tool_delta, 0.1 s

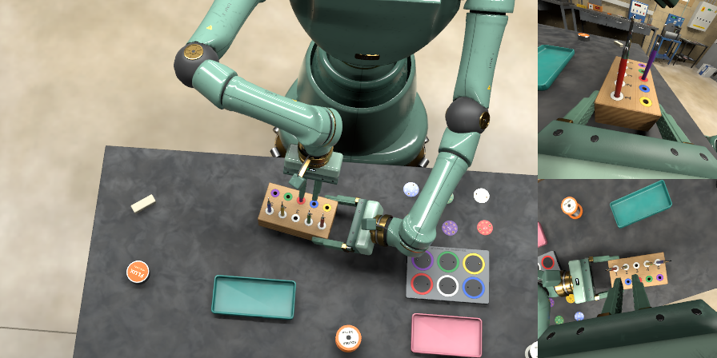R 39 1778 593, -7 94 -32, -97 0 22, 17. L 75 1912 573, -90 34 27, 29 0 96, 90. Camera 1945, -2 94 33, 100 3 0

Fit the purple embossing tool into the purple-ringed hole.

R478517518500499500509 L499500500500500500480
